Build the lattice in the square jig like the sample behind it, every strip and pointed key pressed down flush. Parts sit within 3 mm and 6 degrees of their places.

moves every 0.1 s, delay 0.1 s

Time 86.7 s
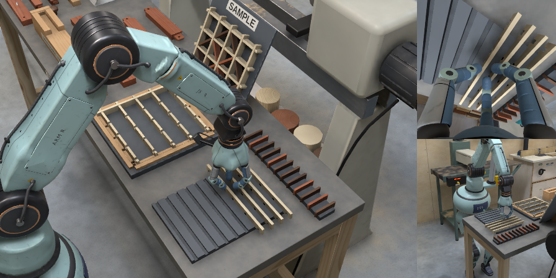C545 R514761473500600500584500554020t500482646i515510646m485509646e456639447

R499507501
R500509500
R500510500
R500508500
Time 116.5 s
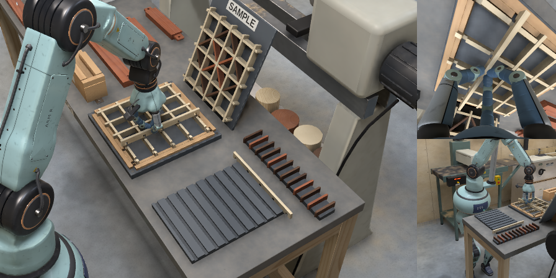C545 R461758520502600501446500584001t500489646i506506644m496506643e434634463

R500505500
R500506500
R500506500
R500506500
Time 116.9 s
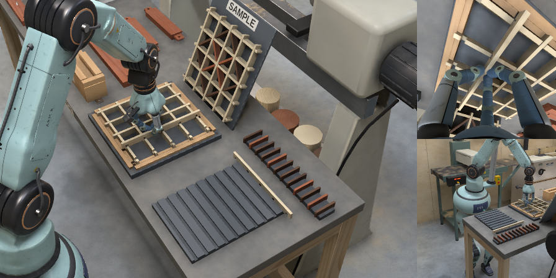C545 R461760520504600500447502585001t500489646i506506644m496506643e434635465

R500505500
R500505500
R500505500
R500505500
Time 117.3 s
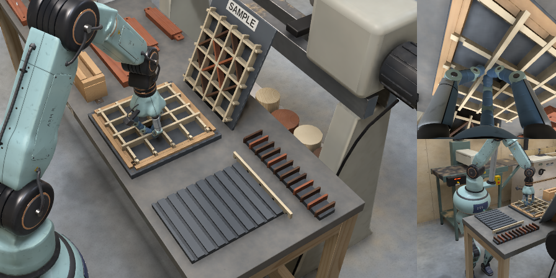C545 R461763520504600500447502585001t500489646i506506644m496506643e435636466

R500504500
hold
hold
Rt500520488i480487484m519486484
Rt500507497i493495496m507495496
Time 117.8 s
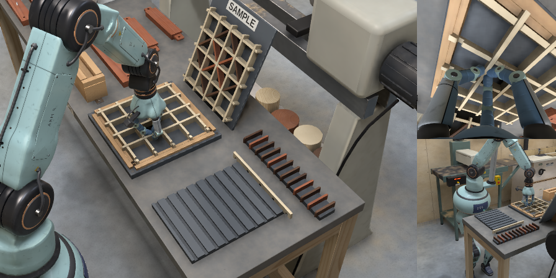C545 R461764520504600500447502585002t500489646i506506644m496506643e435637467

Rt500499500i501500500m499500500
Rt500497500i503502500m497502500
Rt500496500i503502500m497502500
hold
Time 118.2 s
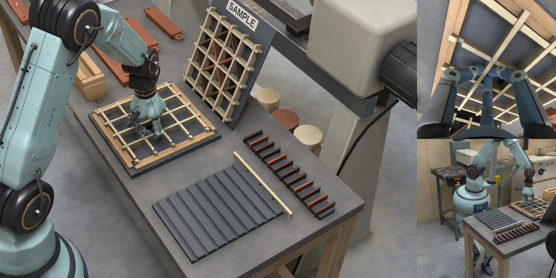C545 R461764520504600500447502585008t500485646i508507644m493507644e435637467

Ri502501500
Rt500500499
Ri502501500
hold
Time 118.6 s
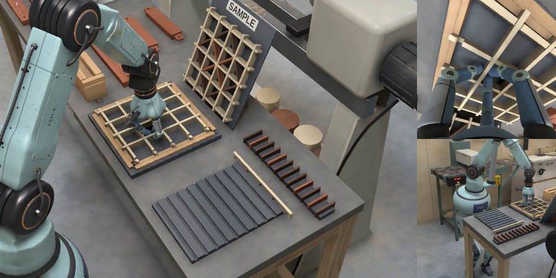C545 R461764520504600500447502585010t500484646i509508644m492508644e435637467

R500499500i502501501
R500496499
R500493499
R501490499t500499501i502500501m497501501
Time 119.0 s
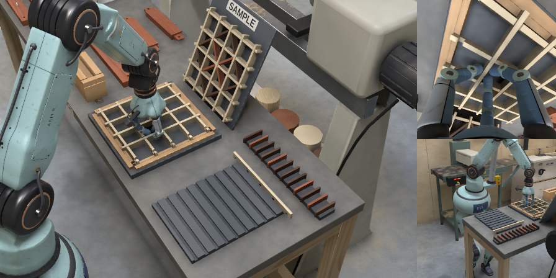C545 R461763520504600500447502585011t500484645i510509644m492508644e435637466

R503487499500502500500i502500501m496501501
R507487497500505500500t500499501i503500502m495501502
R513489494499508500500t500499500i503501501m495500501
R519493490500512500500t500499500i503501501m496500501
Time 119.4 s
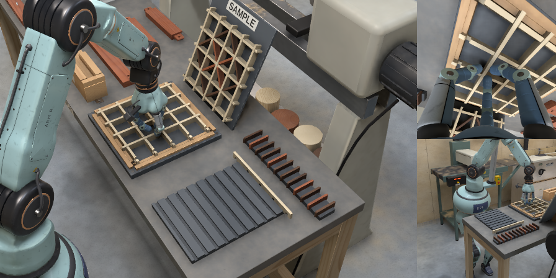C545 R463758519504600500451502587016t500483646i513508646m488509646e434634463

R524496488500515500500
R527498486500517500500
R528500486500518500500
R529500486500518500500i501500500
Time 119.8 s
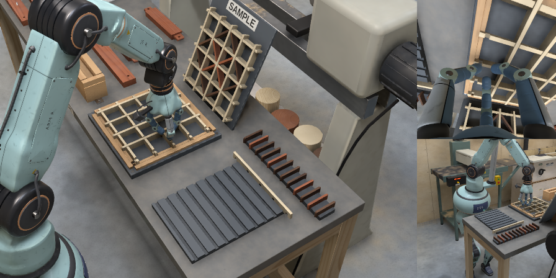C545 R474756514504600499473502596019t500482646i515509646m485509646e437634461

R528500486500518500500
R528500485500518500500
R528500485500518500500
R528500486500518500500
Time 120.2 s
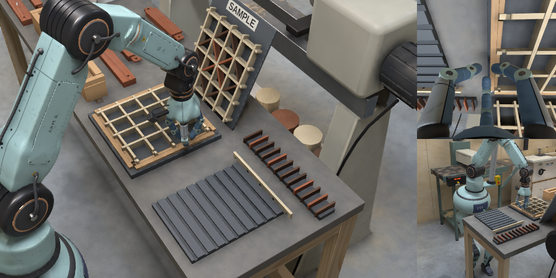C545 R488756506502600498504502600020t500482646i516509646m485509646e443636458

R529500486500518500500
R529500486500517500500
R528500486501517500500
R528500486501518500500
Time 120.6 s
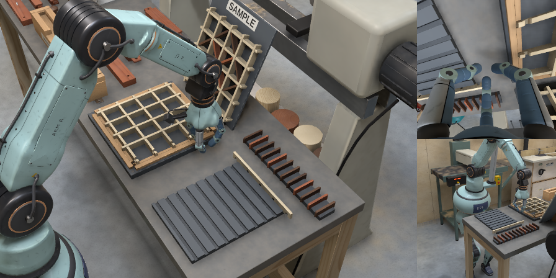C545 R499756501501600498527501596020t500482646i516509646m485509646e448638457

R528500485500518500500
R528501485500518500500
R528500486500518500500
R529500486500518500500
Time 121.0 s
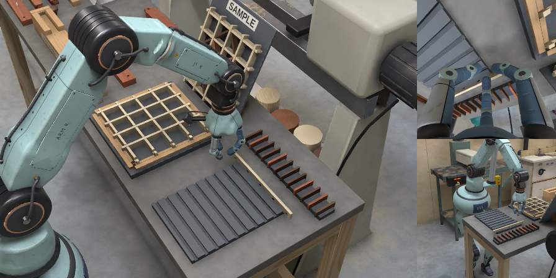C545 R512756495500600499553501585020t500482646i516509646m485509646e454641456

R529500486501517500500
R527502486501517499500
R526503486500517499500
R523505488500514500500
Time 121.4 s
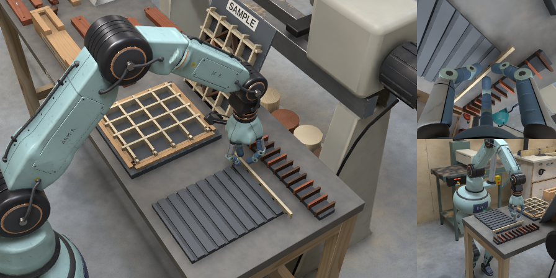C545 R524756489500600500574500568020t500482646i516509646m485509646e460645454

R519507491500512500500
R512508494500508499500
R507508496500505499500
R504506498
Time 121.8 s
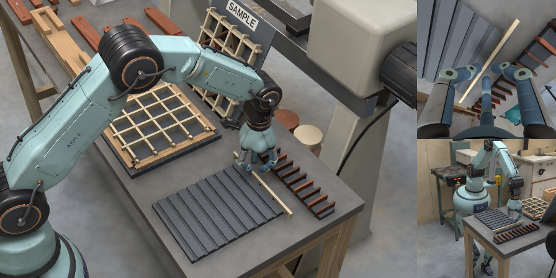C545 R531759485500600500583500555020t500482646i516509646m485509646e465650453

R502504499
hold
hold
hold
R500503500
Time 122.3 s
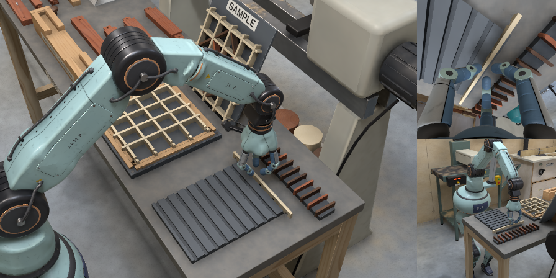C545 R532761485500600500584500554020t500482646i516509646m485509646e467651453

R500507500
R500509500
R500510500
R500508500
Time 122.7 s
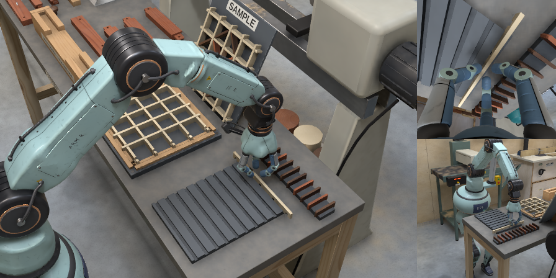C545 R532763485500600500584500554020t500482646i516509646m485509646e467652453

R500505500
hold
hold
R500500500
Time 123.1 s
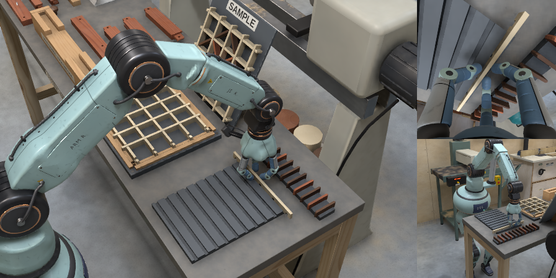C545 R532766485500600500584500554020t500482646i516509646m485509646e468653454

hold
Rt500504500i497498500m503498500
hold
Rt500505500i497498500m503498500
Rt500504500i496498500m504498500
Rt500501500i496498500
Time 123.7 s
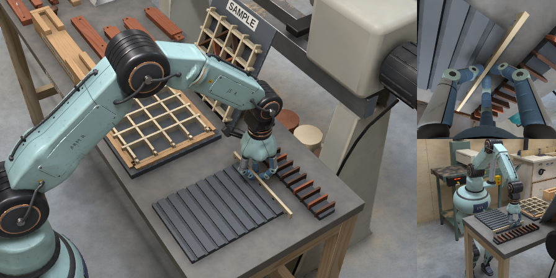C545 R532766485500600500584500554012t500486647i512508646m488507646e468653454

Rt500499500i496497500m499500500
Rt500506497i495496497m505496497
Rt500517492i483489488m518489488
Rt500526484i474484477m528483477
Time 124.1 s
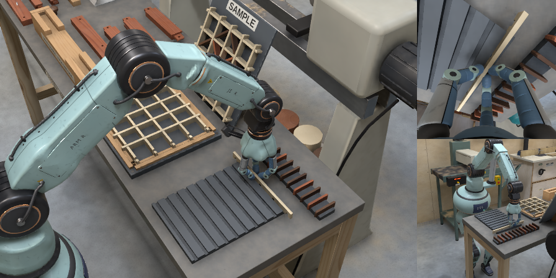C545 R532766485500600500584500554007t500487646i508506646m491506645e468653454

Rt500527483i475483477m525483478
R500499500i475483477m525483477
R500495500
R500489500
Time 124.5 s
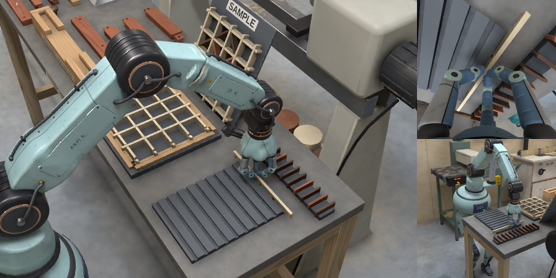C545 R532766485500600500584500554002t500489646i505506644m495506643e468653454

R500482500
R499477501
R496474502500498500500
R492474503500494500500
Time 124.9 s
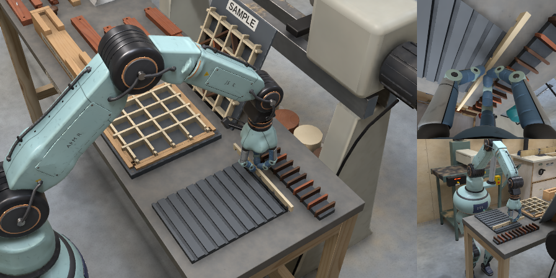C545 R531756485501600500583500555002t500489646i505506644m495506643e464648452

R486480505500490500500
R481487507500487501500
R477494509500484501500
R474498510500481500500
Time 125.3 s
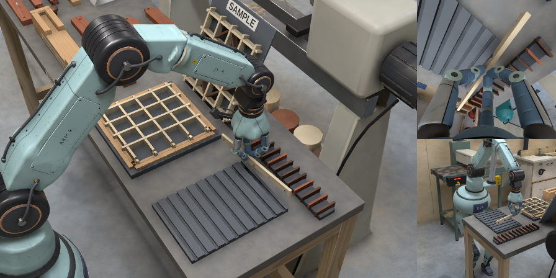C545 R525749487500600500573500568002t500489646i505506644m495506643e459644451

R473500510500481500500
R473500511500481500500
R473500511500480500500
R473500510500481500500
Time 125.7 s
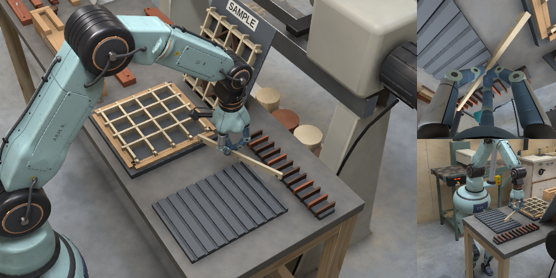C545 R511749492501600500547499588002t500489646i505506643m495506643e451638452

R473500510500481500500
R473500510499481501500
R473500510500481501500
R473500511500481500500
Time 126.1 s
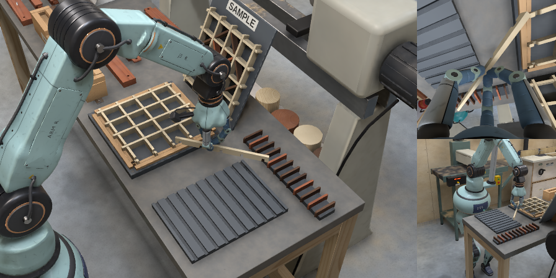C545 R501749496501600500523500597002t500489646i505506643m495506643e447635452

R473499511500481500500
R473500510500481500500
R473500510500481500500
R473500510500480500500
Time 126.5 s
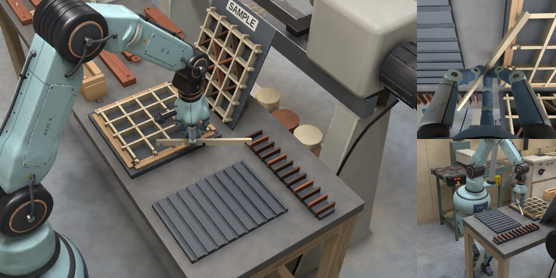C545 R489749501502600500493500600002t500489646i505506643m495506643e441632453

R473500510500480500500
R473500510500481501500
R474500510500482501500
R477500509500484500500
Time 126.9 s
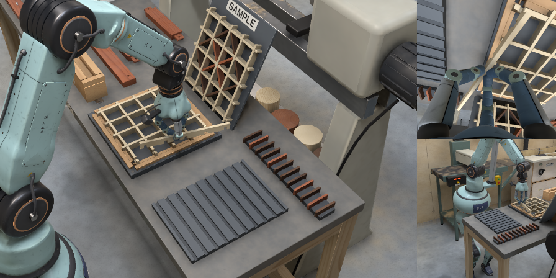C545 R477749505501600501465500593002t500489646i505506643m495506643e436630453

R481501507500486500500
R486502506501490501500
R491507504501494501500
R495511502500496500500
